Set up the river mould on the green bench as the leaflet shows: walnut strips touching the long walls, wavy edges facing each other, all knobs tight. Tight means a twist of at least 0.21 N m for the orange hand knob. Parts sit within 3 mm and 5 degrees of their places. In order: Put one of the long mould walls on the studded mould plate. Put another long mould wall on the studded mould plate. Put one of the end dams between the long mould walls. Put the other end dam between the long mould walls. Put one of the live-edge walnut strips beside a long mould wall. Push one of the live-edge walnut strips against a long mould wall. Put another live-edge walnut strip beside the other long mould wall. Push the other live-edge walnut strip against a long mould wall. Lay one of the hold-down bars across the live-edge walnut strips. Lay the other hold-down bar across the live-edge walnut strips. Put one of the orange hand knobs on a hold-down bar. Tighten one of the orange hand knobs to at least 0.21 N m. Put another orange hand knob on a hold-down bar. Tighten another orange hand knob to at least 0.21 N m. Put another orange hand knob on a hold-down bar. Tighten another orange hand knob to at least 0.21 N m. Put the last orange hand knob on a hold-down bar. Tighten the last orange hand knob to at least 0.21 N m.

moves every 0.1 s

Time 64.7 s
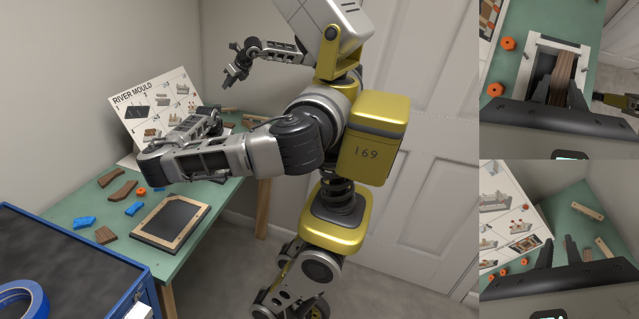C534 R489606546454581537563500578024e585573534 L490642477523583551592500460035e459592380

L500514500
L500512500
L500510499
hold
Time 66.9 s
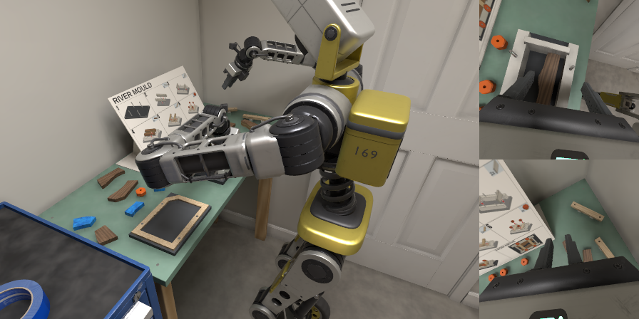C534 R489606546454581537563500578024e585573534 L496640475522583550592500460095e459592379

L500501500
L500504500
L500508500
L500508500
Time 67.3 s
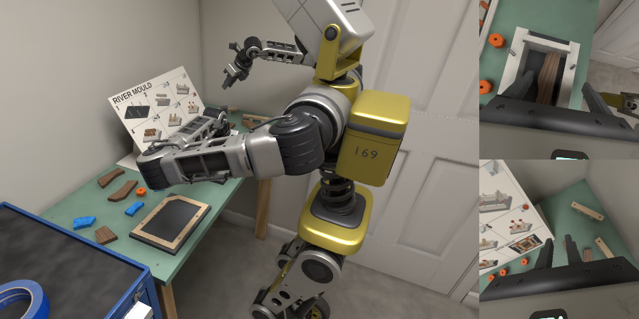C534 R489606546454581537563500578024e585573534 L496642475522583550592500460095e459593379

L500507500
L500507500
L500508500
L500508500
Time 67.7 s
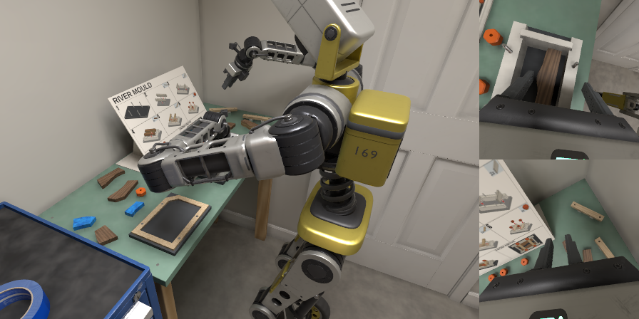C534 R489606546454581537563500578024e585573534 L496645475522583550592500460095e460595379

L500507500
L500504500
hold
hold
L500500500500500500460
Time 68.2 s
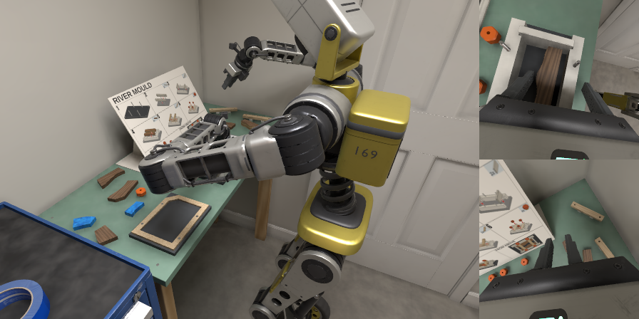C534 R489606546454581537563500578024e585573534 L496647475522583551592500460095e460596379

hold
hold
hold
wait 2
L500500500500500500510
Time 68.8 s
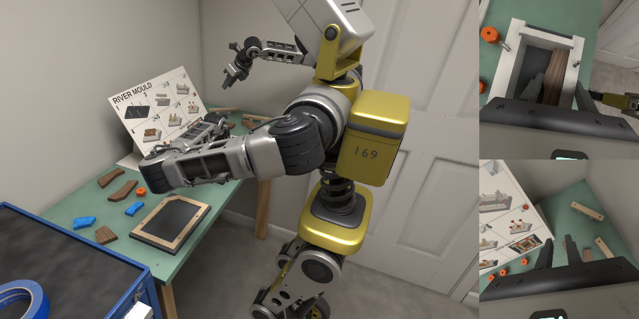C534 R489606546454581537563500578024e585573534 L496647475522583551592500460059e460596379

L500500500500500500506
hold
hold
hold
hold
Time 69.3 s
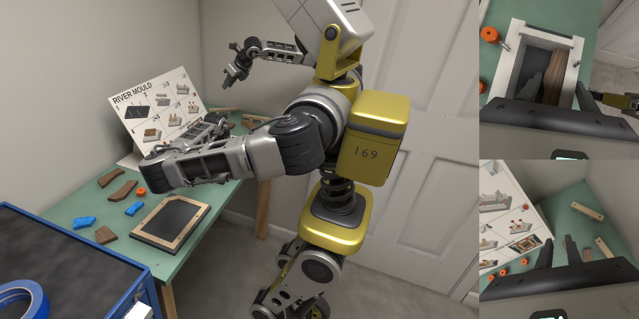C534 R489606546454581537563500578024e585573534 L496647475522583551592500460065e460596379

R505508502500500500503 L500488500
R511518503500501499508 L499476498
R517528505499501499500 L490470489500496500500
R521535507499502499506 L479471478500492500500e488481474
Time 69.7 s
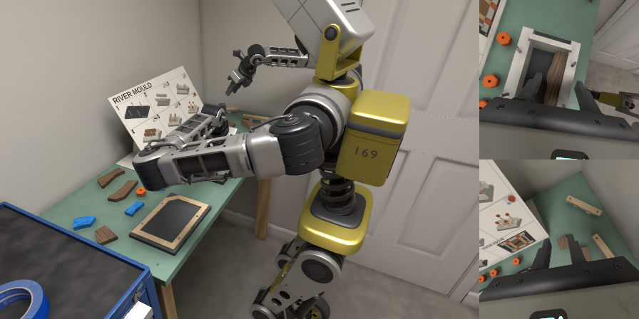C534 R495615548456582537564500577038e590574534 L493637471520583552593500464065e458592376

R524539507499502499500 L471477469501489500500
R524539507498501499505 L467485464501487500500
R524539508498501498500 L465490461501486499500
R524538508499502498503 L465492461501486499500
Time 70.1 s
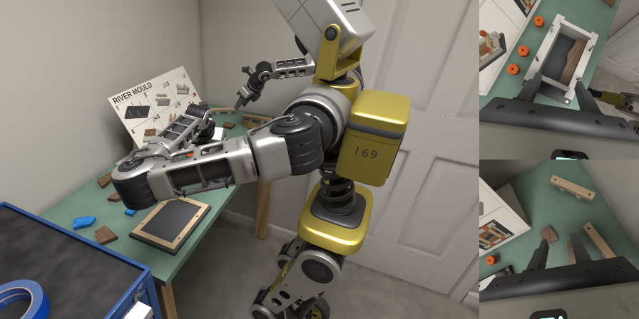C534 R505633552459584536565500576046e599575532 L479630455510582556599500483065e456587357

R520534506499502499500 L465493461500486500500
R516528504499501499500 L464492461500486500500
R510521503 L464492461501487500500
R505515502 L465492462501487500500e513486457
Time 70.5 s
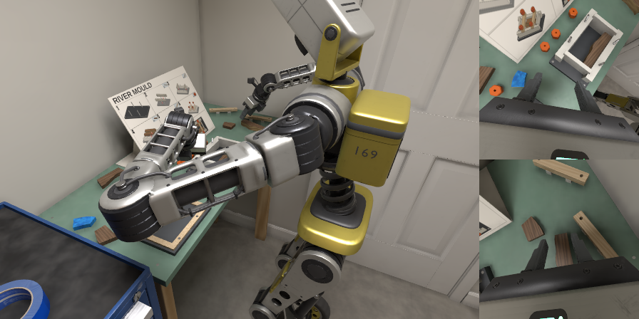C534 R511644554460585535566500575046e602576531 L464626437498581558600500504065e460583335

R502509501 L469493466501488500500
R500504500 L474494472501490500500
L481496479500493500500
L487497486500495500500
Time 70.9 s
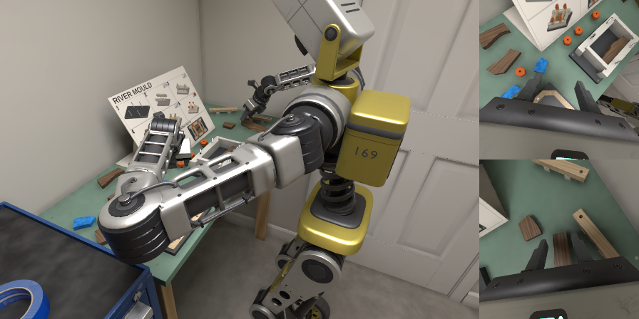C534 R512646554460584536566500575046e602577531 L454624425490581558598500518065e466578322

L493499493
hold
R500500500
L500500500
hold
R501502500
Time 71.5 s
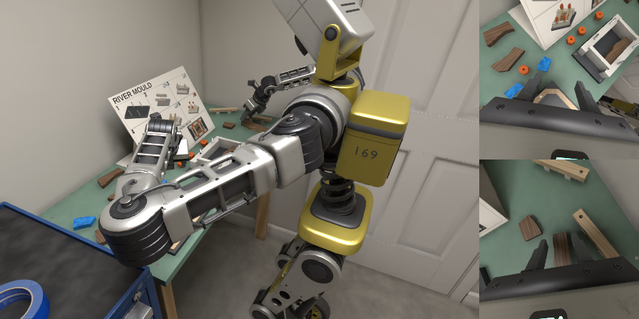C534 R512646554460584536566500575046e602577531 L453624424489581558598500519065e467578320

R501505500500500500497
R501506500
R500505500
R500505500
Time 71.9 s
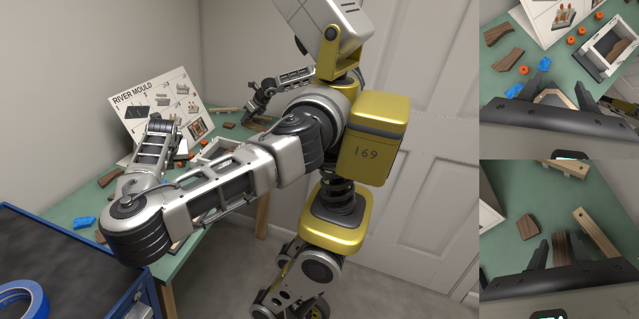C534 R512648554460584536566500575043e602577531 L453624424489581558598500519065e467578320

R500506500
R500506500
R500505500500500500497
R500503500500500500497e498497501
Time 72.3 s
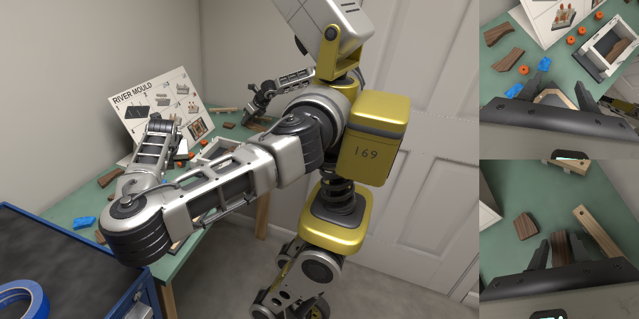C534 R512650554460584536566500575040e601578531 L453624424489581558598500519065e467578320

hold
hold
R500500499500500500460
hold
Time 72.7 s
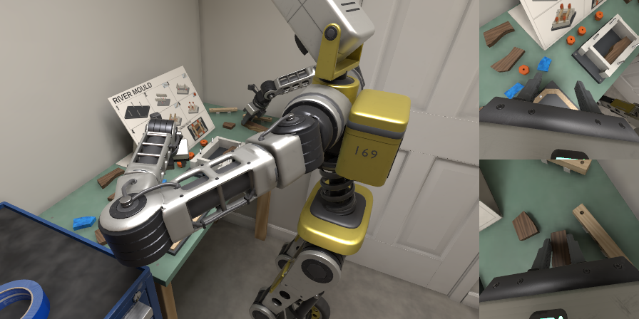C534 R512651554460584536566500575030e601577531 L453624424489581558598500519065e467578320

hold
hold
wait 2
R500489499500499500500
R498479495500497500500
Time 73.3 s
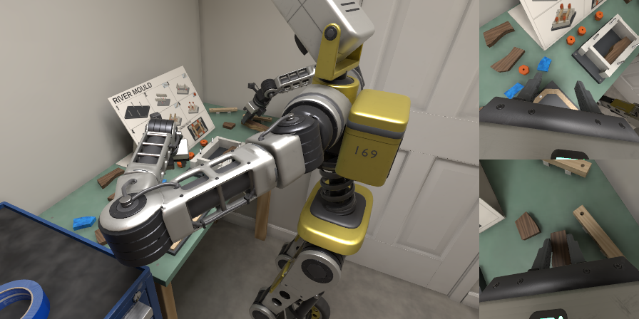C534 R512647553459584535566500576030e601577531 L453624424489581558598500519065e467578320

R490477480500488500500
R482480464500478500500
R478484455500473499500
R477488452500471500500
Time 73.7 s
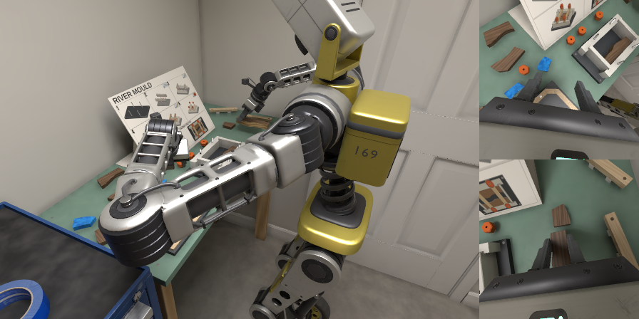C534 R504639537451585520537499593030e602575531 L453624424489581558598500519065e467578320

R477489452499470500500
R478489452499470500500
R478490451500471500500
R479490451500471500500e477503505
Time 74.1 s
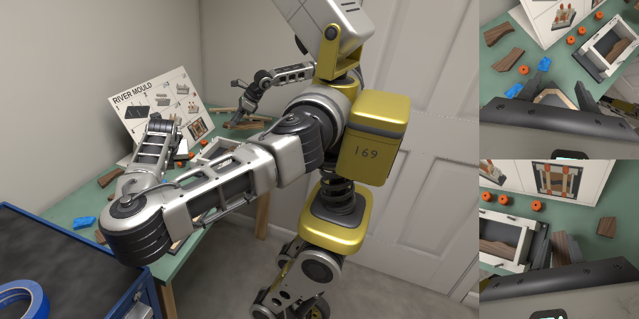C534 R495635515447585496493500600030e595577532 L453624424489581558598500519065e467578320

R479489451500470500500
R479489452500470500500
R480490452499471500500
R481490452499471500500
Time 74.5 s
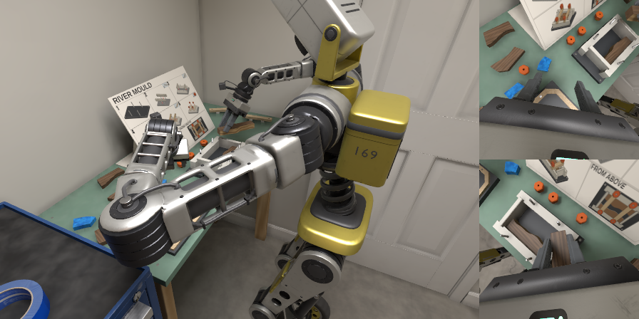C534 R487630493454584473450500587030e582579534 L453624424489581558598500519065e467578320

R481489452500471500500
R481489453500471500500
R482492453500471500500e453501492
R483496456500473500500
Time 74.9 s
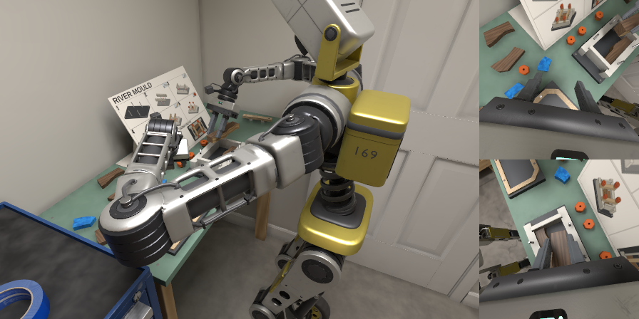C534 R479626472470585456417500556030e562581531 L453624424489581558598500519065e467578320

R488507467500479500500
R493518479500487500500
R497520491500494500500
R499517498
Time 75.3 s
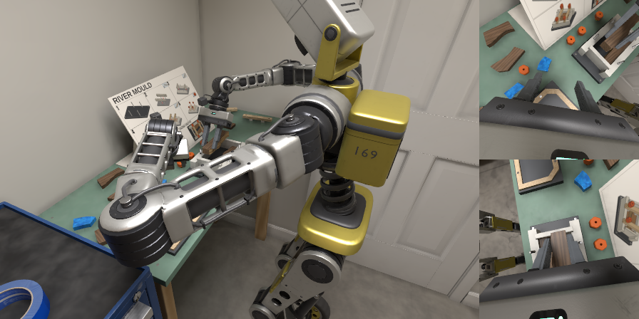C534 R477633464479585451409501541030e552585526 L453624424489581558598500519065e467578320

R500510500
R500504500
R500501500
hold
hold
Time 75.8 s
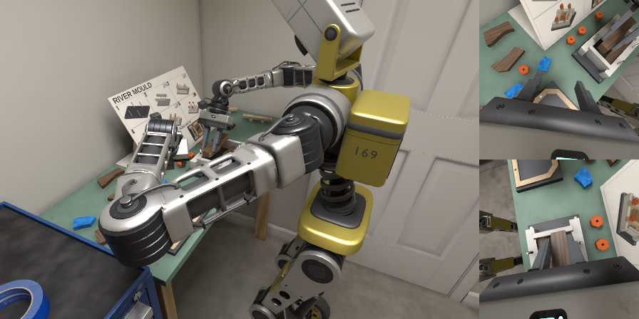C534 R477635464478585451409500541030e552586526 L453624424489581558598500519065e467578320

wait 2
R500501500
R500503500
R500504500
R500504500
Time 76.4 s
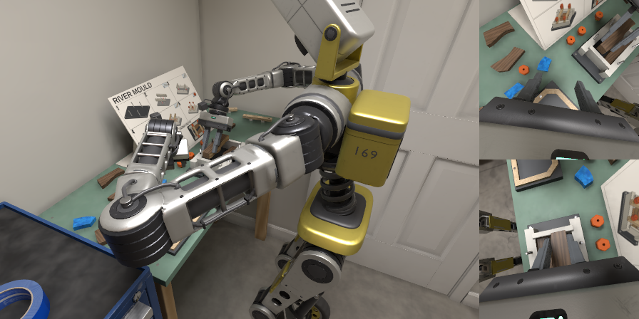C534 R477636464478585451409500541030e552587526 L453624424489581558598500519065e467578320

R500504500
R500504500
R500504500
R500504500
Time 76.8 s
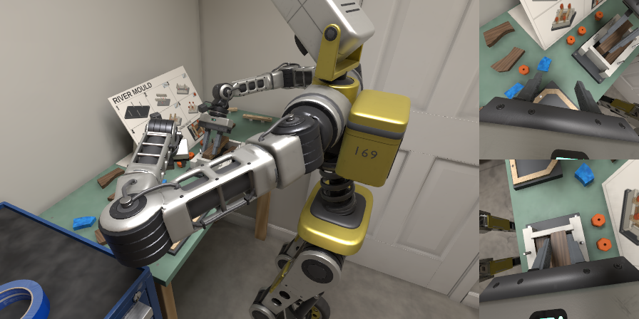C534 R477638464478585451409500541030e552588526 L453624424489581558598500519065e467578320

R500503500
hold
hold
hold
R500506500
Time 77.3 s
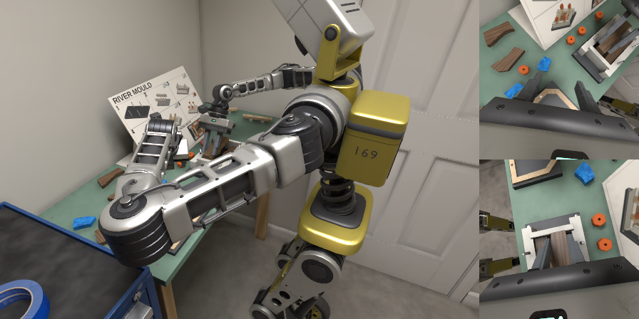C534 R477639464478585451409500541030e552588526 L453624424489581558598500519065e467578320

R500511500
R501514500
R500513500
R500512500
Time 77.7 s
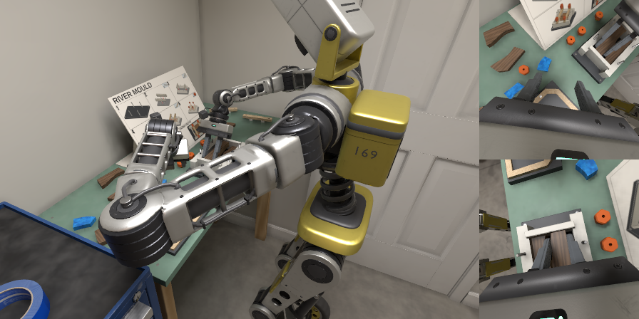C534 R477644464478585451409500541030e552590525 L453624424489581558598500519065e467578320

R500510501
R500505501
R500501500
hold
hold
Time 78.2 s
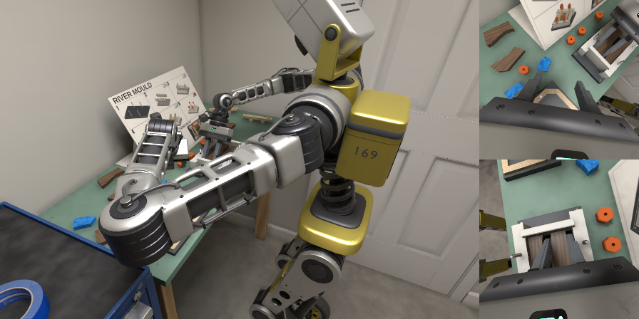C534 R477647464478585451409500541030e552592524 L453624424489581558598500519065e467578320

R500501500500500500510
R500501500500500500504
hold
hold
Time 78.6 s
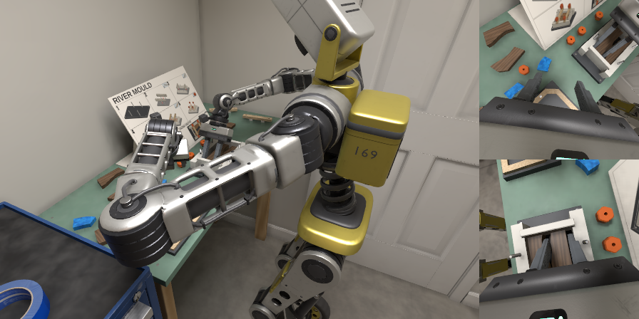C534 R477647464478585451409500541034e552592524 L453624424489581558598500519065e467578320

hold
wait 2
R500481500
R500464500
R500468500
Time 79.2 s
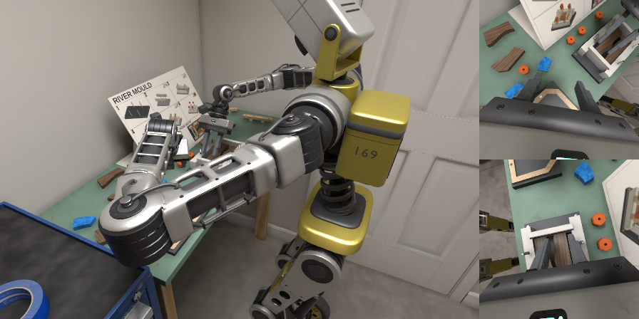C534 R477638464478585451409500541034e552588526 L453624424489581558598500519065e467578320

R499482501
R489492505
R481497509500500500540
R486500506500500500540
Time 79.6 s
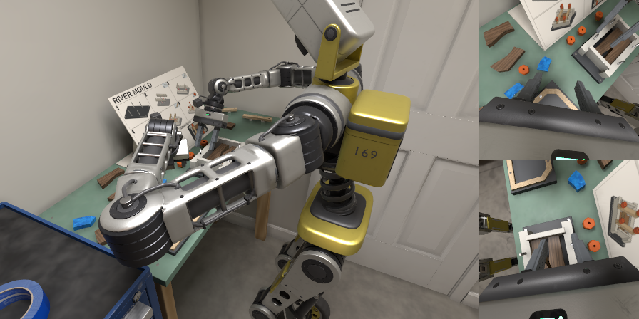C534 R472634467478585451409500542061e549586525 L453624424489581558598500519065e467578320

R495500503500500500538
hold
R500500500
hold
R500502500
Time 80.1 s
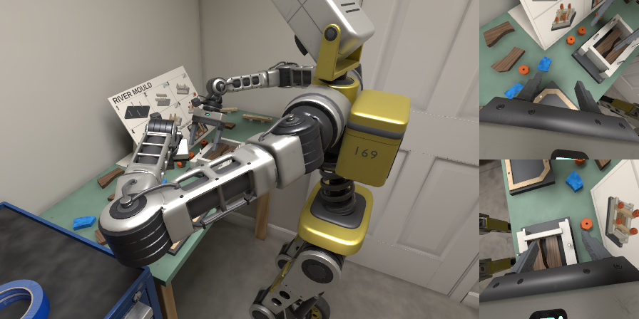C534 R471634467478585451409500542083e548586524 L453624424489581558598500519065e467578320

R500511500
R500520500
R500522500
R500517500
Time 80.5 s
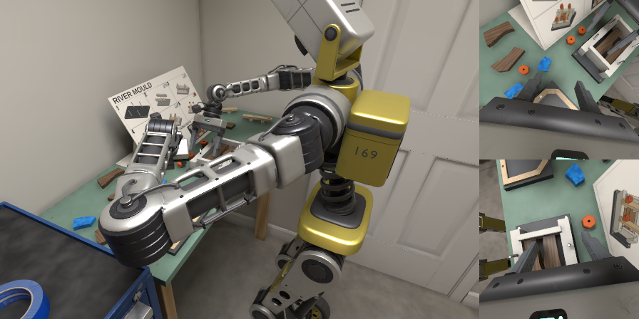C534 R471641467478584451409500541083e549590524 L453624424489581558598500519065e467578320

R500509500
R500503500
hold
hold
hold
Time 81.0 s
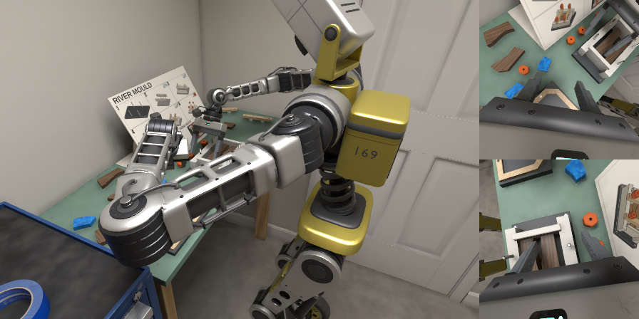C534 R471644467478585451409500541083e549591523 L453624424489581558598500519065e467578320

R500502500
R500504500
R500505500
R500504500
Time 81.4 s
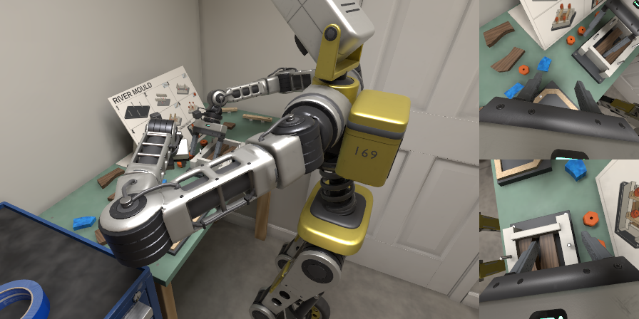C534 R471645467478585451409500542083e549591523 L453624424489581558598500519065e467578320

R500504500
R500504500
R500503500
hold
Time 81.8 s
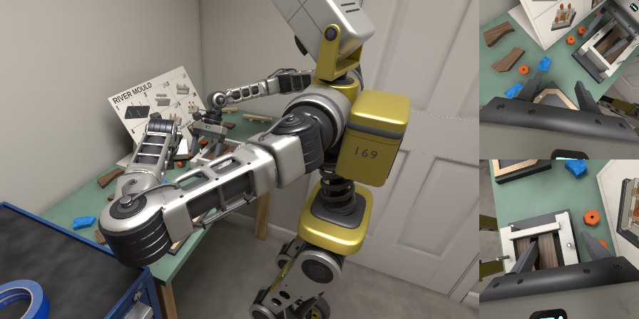C534 R471647467478585451409500542083e549592523 L453624424489581558598500519065e467578320

hold
hold
R500500500500500500466
hold
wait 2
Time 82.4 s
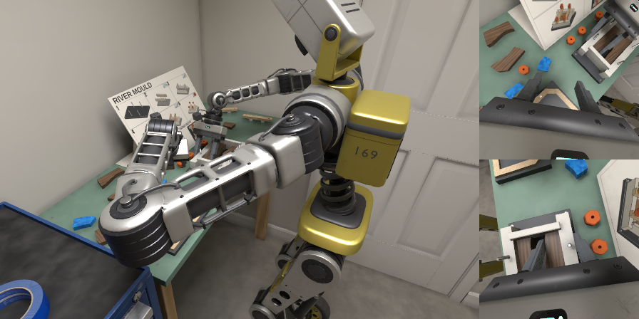C534 R471647467478585451409500541053e549592523 L453624424489581558598500519065e467578320

hold
hold
R500500500500500500510
R500500500500500500506
hold
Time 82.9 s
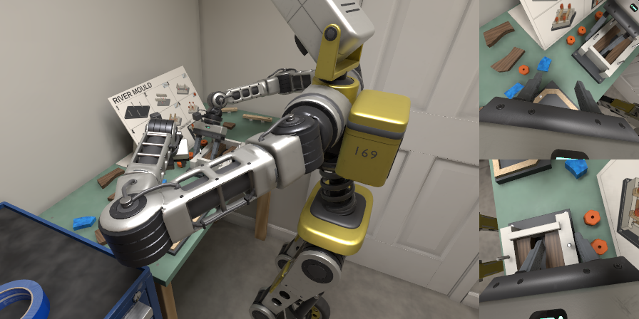C534 R471647467478585451409500542059e549592523 L453624424489581558598500519065e467578320

hold
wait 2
R500488500
R500475501500500500497e500485505
R504466509500504500500
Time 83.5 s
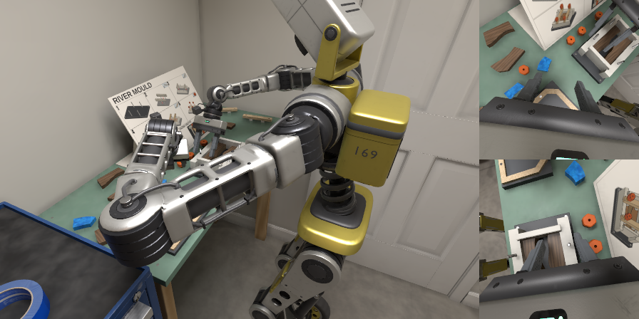C534 R471639467478585452409500542056e549589524 L453624424489581558598500519065e467578320

R511465519501508500492
R518477532501513500500 L500500500
R524492542501518499494
R526502547500520499500
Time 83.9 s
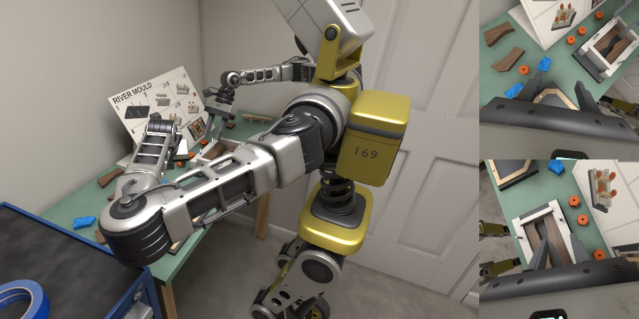C534 R480631483468585459421500562042e562583530 L453624424489581558598500519065e467578320

R526506548500520499496
R527508547501519498500
R527507547501519499500
R527507547501520499500
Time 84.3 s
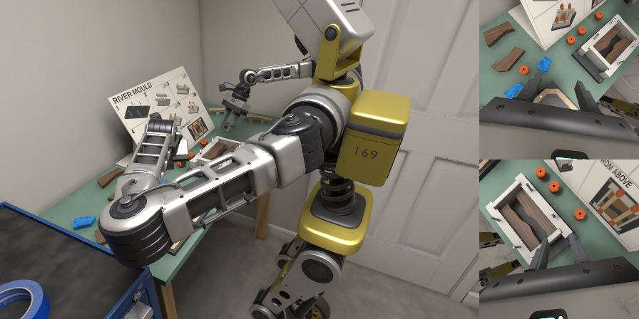C534 R491634505458586471443500582038e582580533 L453624424489581558598500519065e467578320

R527507548501520498500
R527507548501520498500
R527507548500520499500
R528507547500520499500
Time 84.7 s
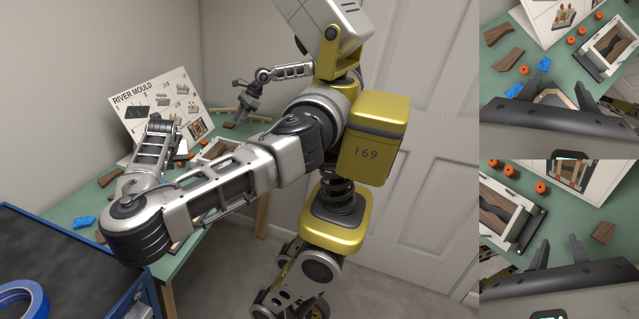C534 R502637526453587485471501596038e597576532 L453624424489581558598500519065e467578320

R528507548501520499500
R528507548501520498500
R528507548500520498500
R528507547500520499500
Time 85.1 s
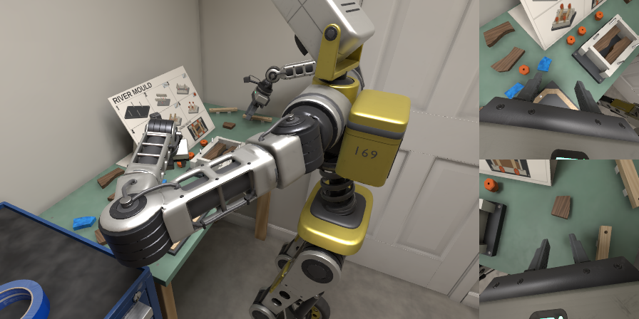C534 R514641548453588500501501600038e606573530 L453624424489581558598500519065e467578320

R528507546500519499500
R526507541500517499500
R521507535501514499500
R514508524501510499500
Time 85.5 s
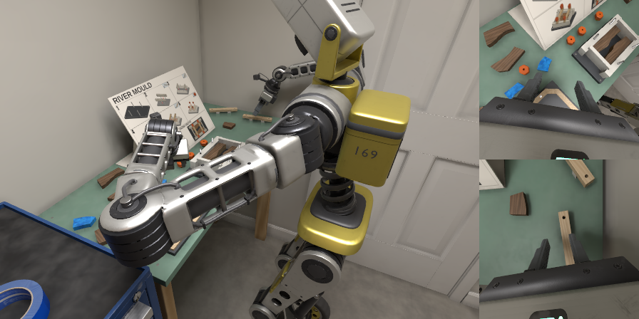C534 R524644565456589512525500597038e610572529 L453624424489581558598500519065e467578320

R508510513500506499500
R503507505
R501503501
hold
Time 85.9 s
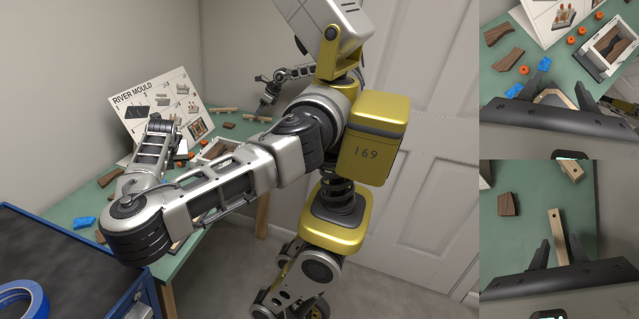C534 R525646567456589513528500596038e609572529 L453624424489581558598500519065e467578320

hold
R499501500
hold
R500500500
hold
R500500500500500500497
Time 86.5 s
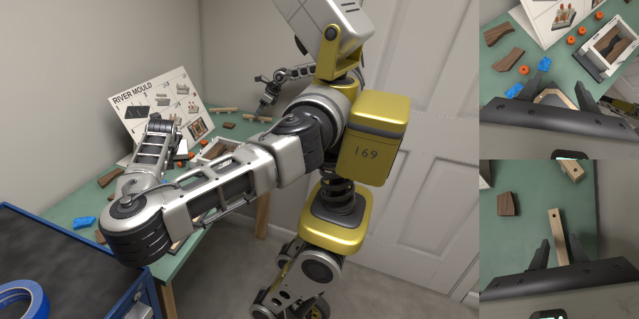C534 R525646567457589513528500596038e609572529 L453624424489581558598500519065e467578320

R500502500
R499504500
R499505500
R500505500
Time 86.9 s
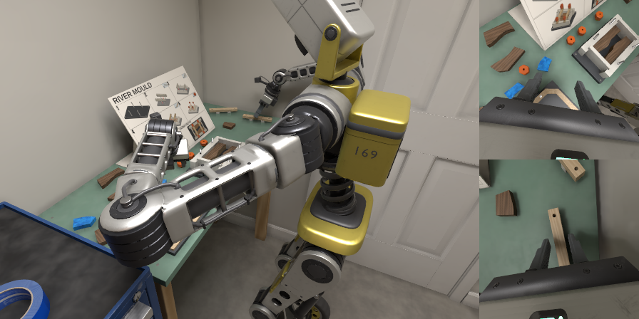C534 R525648567457589513528500596035e608573529 L453624424489581558598500519065e467578320

R500505500
R500505500500500500497
R500505500
R500505500
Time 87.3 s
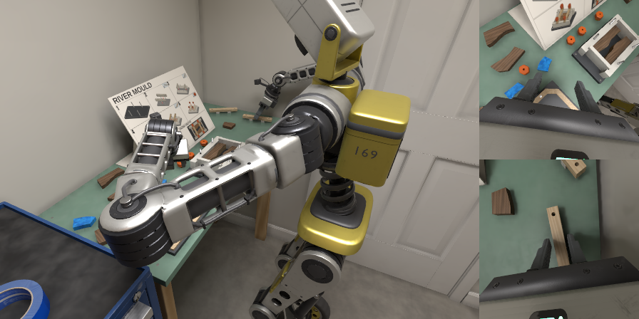C534 R525650567457589513528500596032e608573529 L453624424489581558598500519065e467578320

R500505500
R500505500
R500505500
R500504499
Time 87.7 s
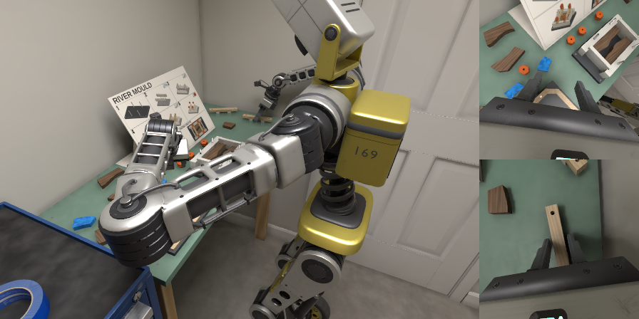C534 R525652567457589513528500596032e607574529 L453624424489581558598500519065e467578320

R500503499
R500501500
hold
R500500500500500500468
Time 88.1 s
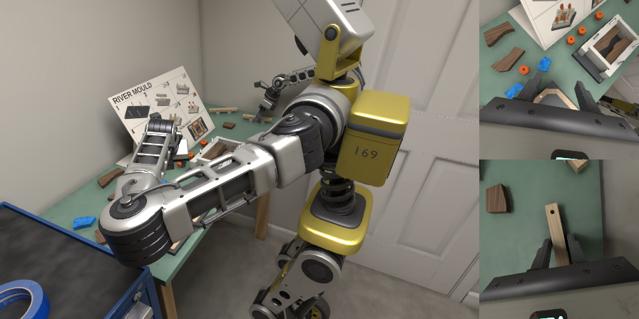C534 R525653567457589513528500596032e607574529 L453624424489581558598500519065e467578320

hold
hold
hold
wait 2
R500489499
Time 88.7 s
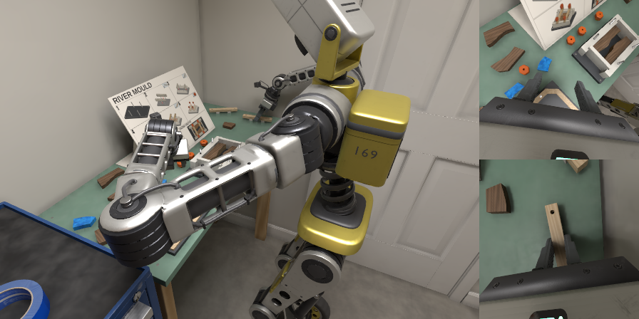C534 R525653567457589513528500596020e607574529 L453624424489581558598500519065e467578320

R498479494
R490478480500501500500
R483483466500502500500
R479488458500502500500
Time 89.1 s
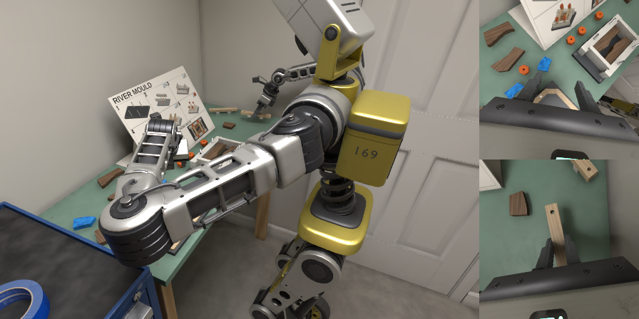C534 R521645558457589514530500595020e609572529 L453624424489581558598500519065e467578320

R478491455500502500500
R478492454500502500500
R478493455500502500500e486504506
R478493455500503500500e481504507
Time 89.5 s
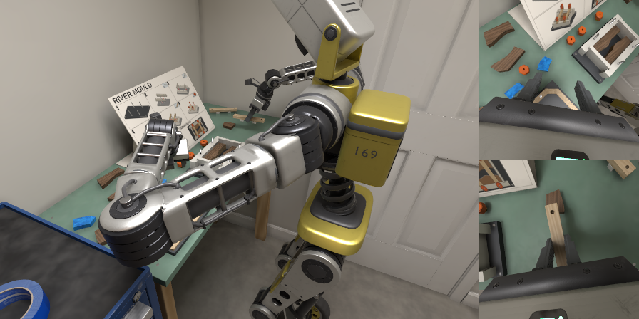C534 R512641538457589515533499595020e605574530 L453624424489581558598500519065e467578320

R478493454
R478494454499502500500
R478493455499503500500
R478493455
